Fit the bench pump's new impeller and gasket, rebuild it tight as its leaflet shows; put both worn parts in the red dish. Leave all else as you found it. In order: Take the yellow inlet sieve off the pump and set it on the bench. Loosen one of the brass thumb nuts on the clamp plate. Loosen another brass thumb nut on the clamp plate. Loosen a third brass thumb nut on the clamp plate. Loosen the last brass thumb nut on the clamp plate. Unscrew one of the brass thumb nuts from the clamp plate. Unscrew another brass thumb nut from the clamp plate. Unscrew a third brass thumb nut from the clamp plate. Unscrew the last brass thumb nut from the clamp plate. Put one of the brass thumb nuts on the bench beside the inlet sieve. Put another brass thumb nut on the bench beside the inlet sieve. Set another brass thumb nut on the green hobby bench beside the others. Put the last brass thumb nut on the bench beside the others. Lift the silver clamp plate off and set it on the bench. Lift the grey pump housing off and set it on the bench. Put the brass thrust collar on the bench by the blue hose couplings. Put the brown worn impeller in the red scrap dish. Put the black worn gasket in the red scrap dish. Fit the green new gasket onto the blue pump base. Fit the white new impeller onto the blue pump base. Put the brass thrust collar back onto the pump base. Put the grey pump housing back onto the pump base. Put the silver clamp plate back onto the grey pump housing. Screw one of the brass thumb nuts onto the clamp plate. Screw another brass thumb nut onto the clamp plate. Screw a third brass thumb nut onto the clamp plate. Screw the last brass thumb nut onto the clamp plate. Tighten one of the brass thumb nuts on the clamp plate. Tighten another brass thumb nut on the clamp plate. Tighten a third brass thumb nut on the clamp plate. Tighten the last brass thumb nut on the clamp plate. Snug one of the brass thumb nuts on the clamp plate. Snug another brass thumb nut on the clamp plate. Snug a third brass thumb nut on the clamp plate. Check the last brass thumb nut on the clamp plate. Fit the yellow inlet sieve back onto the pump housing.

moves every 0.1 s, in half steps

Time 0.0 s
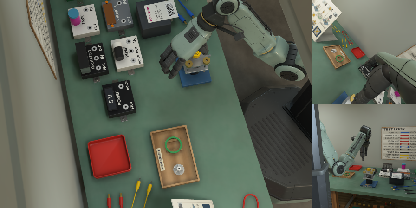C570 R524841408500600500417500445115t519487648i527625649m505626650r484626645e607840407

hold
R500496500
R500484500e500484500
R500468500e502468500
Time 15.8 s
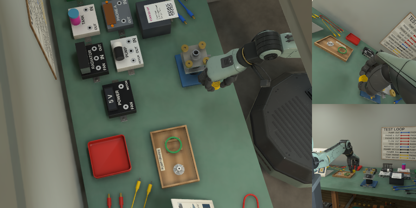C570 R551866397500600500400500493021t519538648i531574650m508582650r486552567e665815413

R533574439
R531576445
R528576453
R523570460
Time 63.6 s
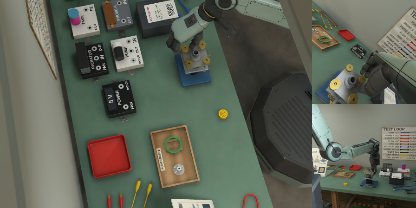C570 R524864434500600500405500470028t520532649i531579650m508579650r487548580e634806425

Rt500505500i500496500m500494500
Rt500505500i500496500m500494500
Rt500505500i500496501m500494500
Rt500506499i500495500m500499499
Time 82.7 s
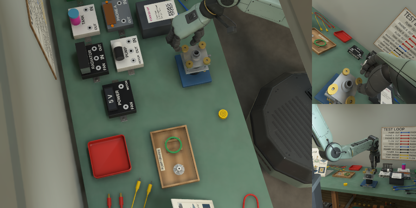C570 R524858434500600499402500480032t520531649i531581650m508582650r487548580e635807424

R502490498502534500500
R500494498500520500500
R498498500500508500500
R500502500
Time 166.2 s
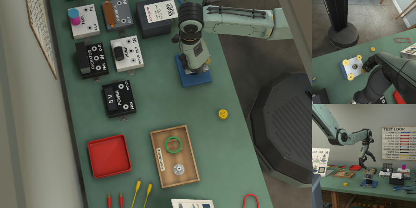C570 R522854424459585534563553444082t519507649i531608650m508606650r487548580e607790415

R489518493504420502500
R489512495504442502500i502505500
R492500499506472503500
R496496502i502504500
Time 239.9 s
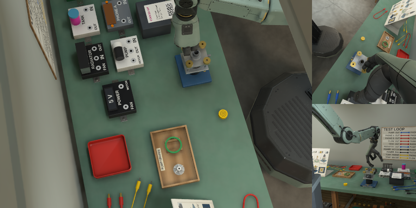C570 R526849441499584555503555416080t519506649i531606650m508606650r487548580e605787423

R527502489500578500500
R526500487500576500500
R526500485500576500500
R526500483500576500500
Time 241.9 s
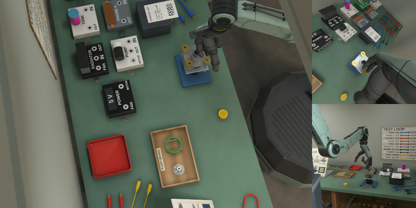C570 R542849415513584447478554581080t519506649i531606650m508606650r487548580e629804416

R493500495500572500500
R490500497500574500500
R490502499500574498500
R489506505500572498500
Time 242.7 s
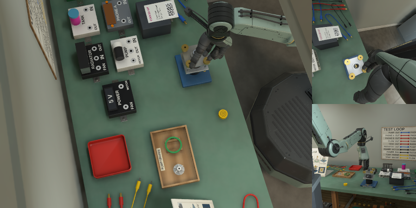C570 R536852417461584462560554558080t519506649i531606650m508606650r487548580e627804415

R498506504500520500500
hold
R500498500
hold
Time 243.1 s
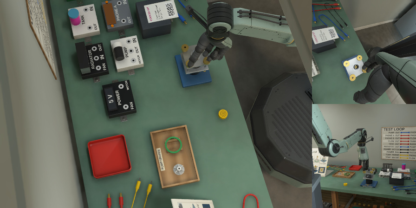C570 R535853417459584464563554555080t519506649i531606650m508606650r487548580e627803415

hold
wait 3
R500514498
R502526496498494500500
R507520495498468500500
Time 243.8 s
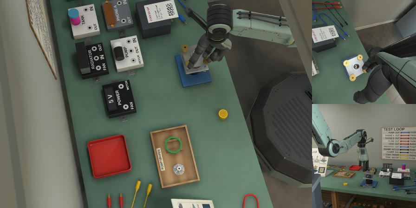C570 R535855417460584463562554556079t519506649i530604650m508605650r487548580e627804415

R509512491500438500500
R510510487500426500500i501504500
R511510489498424500500i501505500m500502500
R513510491498424502500i501506500m500503499
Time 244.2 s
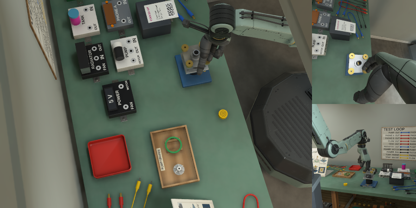C570 R539855415484584449526554580077t519506649i530602650m508604650r487548580e629804415

R515508492498424502500
R515508496498424500500i501507500
R516510498498424500500i502507500m501502500
R516510498496424500500i502508500
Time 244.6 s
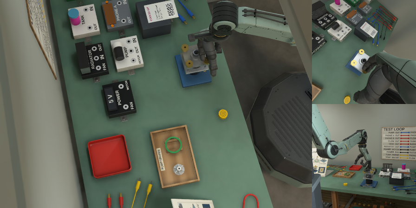C570 R543855414514585449478553582079t519507649i530603650m508606649r487548580e631805416

R516510500496424500500m501502501
R516510504498424500500i502509500m500501501
R516510504498424498500
R513510508496424498500i502509499
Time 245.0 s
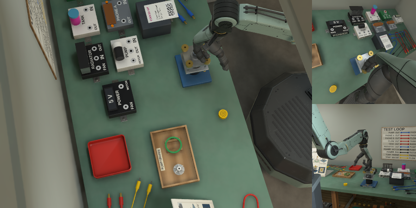C570 R547855416540585465437553557080t519507649i530604650m509607650r487548580e631805417

R511512509496424498500i502509499
R511512509498422498500
R509512509498422496500i502509500
R505512511498422496500m501505500
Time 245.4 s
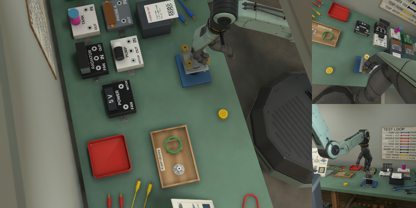C570 R550855420552585493416553513079t519507649i531606650m508604650r487548580e630805418

R503512512498420496500
R502512514499420494500m500504500
R502512514499420494500m500500499
R500512514500420496500i502509499m500499500
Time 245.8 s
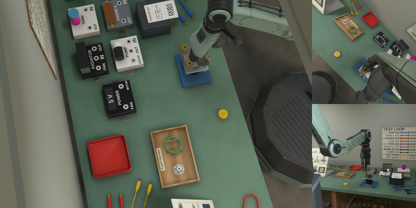C570 R549855425547585524424553462081t519507649i531605650m508608650r487548580e627803418

R499512512500422496500m500498500
R497512512503422494500
R495512511503420494500
R491512511502420496500
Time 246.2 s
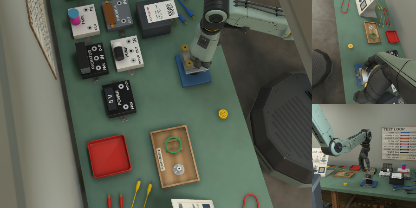C570 R546855428525585547458553426080t519507649i531606650m508606650r487548580e624802418

R491512511502418496500
R489512509502420496500
R487514505504422496500i501508500
R488514503504420498500i501507500
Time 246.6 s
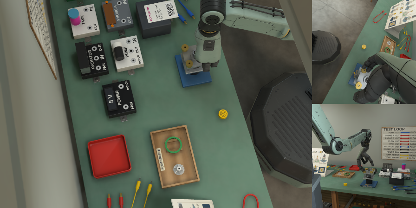C570 R542855429494585553508553416081t519507649i531607650m508606650r487548580e622801418

R488514503504420498500
R486514498504422498500
R486514496504422500500
R486514496504422502500i501506500
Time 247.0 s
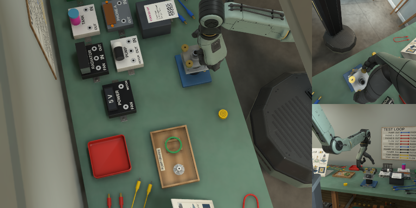C570 R538855428465585539555553435081t519507649i531607650m508606650r487548580e622800417

R489514495506422503500
R489514493506424503500
R491506495504448502500i501505499
R494496499
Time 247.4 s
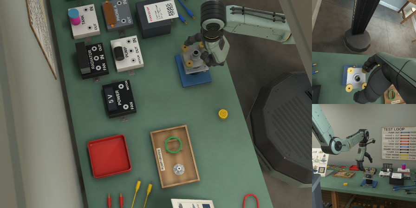C570 R535854425449585517579553471082t519507649i530608650m508606650r487548580e622801416

R496494502i501503499
R500496500502498502500i501500500
R502498498i500495501
Ri499495501
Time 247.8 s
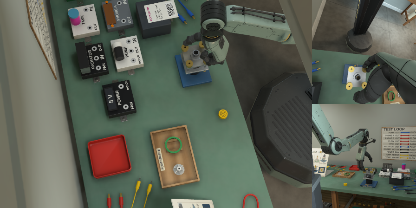C570 R535853425448584517579554473083t519506649i532610650m508606650r487548580e623801416

R500500500500502500500i499496500
R502502504500528500500
R507502509500560500500i500499500
R511502511500576500500
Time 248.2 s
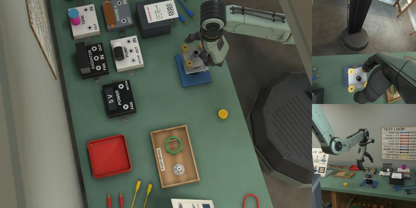C570 R536854427454584529571554456080t519506649i531606650m508606650r487548580e622801416

R513502510500578500500
R513500508500578500500
R513500508500578500500
R515500506500578500500
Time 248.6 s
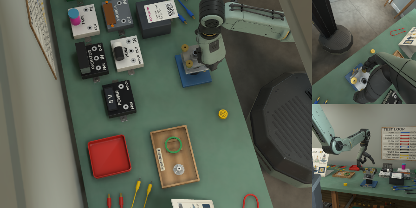C570 R539854430478584550533555423080t519506649i531606650m508606650r487548580e622801417

R516500502500578500500
R516500498498578500500
R517500496498578500500
R515500494500578500500
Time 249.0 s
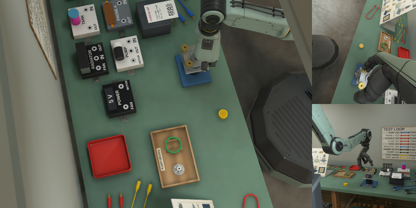C570 R545854430511584553483554418080t519506649i531606650m508606650r487548580e623801418

R513500493500578500500
R513500491500578500500
R511500489500578500500
R510500487500578500500
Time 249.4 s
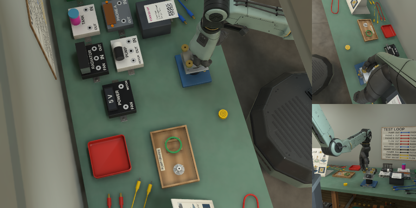C570 R548854427537584540443554438080t519506649i531606650m508606650r487548580e625802418

R508502485500578500500
R504500484500578500500
R502500484500578500500
R500500484500576500500
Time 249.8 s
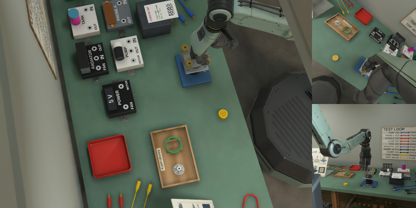C570 R550854422554584507417554488080t519506649i531606650m508606650r487548580e628804418

R498500484500576500500
R496500485500576500500
R493500487500576500500
R491500487500576498500
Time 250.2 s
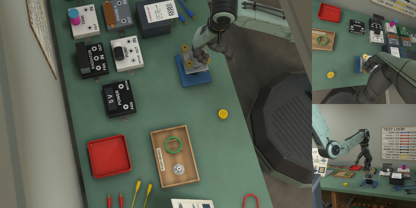C570 R549854418549584476424554536080t519506649i531606650m508606650r487548580e630805417

R491500489500574498500
R489500491500574500500
R487500492500574500500
R487500494500572500500
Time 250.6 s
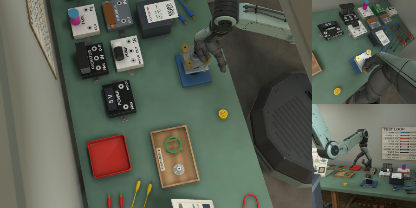C570 R546854415528584453457555572080t519506649i531606650m508606650r487548580e631805416

R486500496502572500500
R486502498500572498500
R486500498500574500500
R486500502500574500500
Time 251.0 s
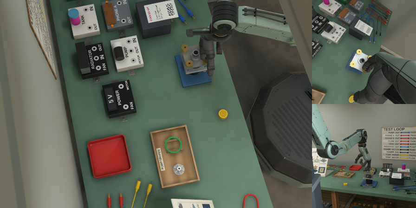C570 R541854414498584445502555584080t519506649i531606650m508606650r487548580e630805415

R487500505500572500500
R487500507500574500500
R487500509500574500500
R487500511500574498500
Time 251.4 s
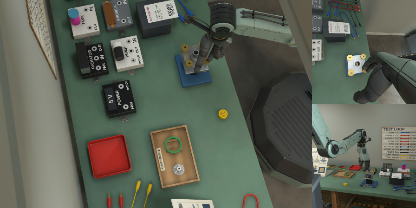C570 R537854416468584455547555569080t519506649i531606650m508606650r487548580e629804415

R489500511500576498500
R492498513500576500500
R496500516500576500500
R496502514500568500500
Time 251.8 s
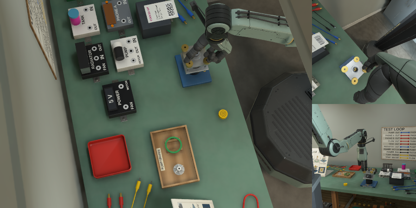C570 R534854420449584480578555530080t519506649i531606650m508606650r487548580e626803415

R497508508500538500500
R500516502500504500500
R503512494500466500500
R504510486498436500500
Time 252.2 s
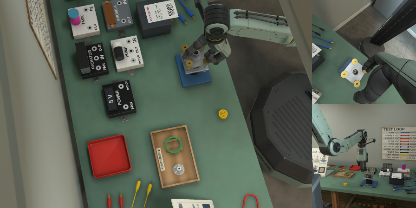C570 R535855420448584484580554526078t519506649i530603650m508605650r487548580e625802415

R502510484498424502500i501504500
R504510484500420502500
R508510485500420502500i501505500
R508510487498422502500i501506500m500502500
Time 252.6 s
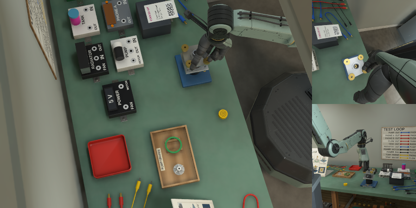C570 R537855416466584458553554566078t519506649i530603650m508605650r487548580e628804415

R509510489498424502500
R511510491498424502500i501507500
R513510491498424502500
R515510494498424502500i502508500
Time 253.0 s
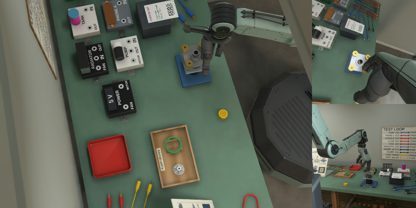C570 R541855414494584447509554584079t519507649i530603650m508605650r487548580e630805415

R515510496498422500500i502508500
R514510498496424500500i502509500
R514510500496424500500
R516510502498424500500i503509500
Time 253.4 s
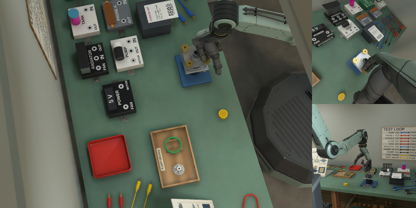C570 R544855415521584450468554578079t519507649i530604650m508606650r487548580e631805416

R516512504498424500500i503509499
R513512506496422498500i503509499m500499500
R513512508496422498500i503510499
R511512509496422498500
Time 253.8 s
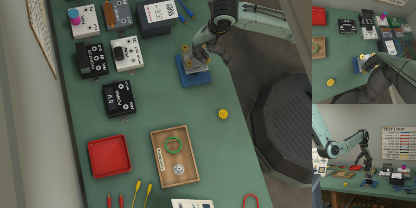C570 R548855418546585473427553543079t519507649i530604650m508605650r487548580e630805417

R509512509498420498500
R507512511498420498500i503510500
R507512511498420496500m501504500
R503512512498420496500
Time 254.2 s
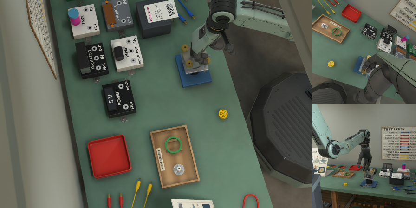C570 R550855421553585500415553501079t519507649i531605650m508604650r487548580e629804418

R500512514498420496500m500502500
R500512514501418494500m499500500
R501512512501418494500
R499514512500418496500m500499500
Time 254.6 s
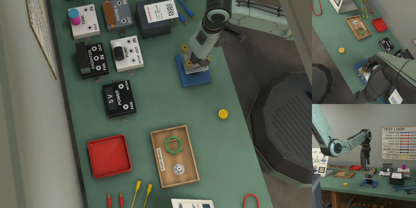C570 R548855426541585534434553447080t519507649i531605650m508606650r487548580e626803418

R497514512500418496500i503510499
R495514511502418496500i502511499
R491514509502420496500
R491514509504420496500
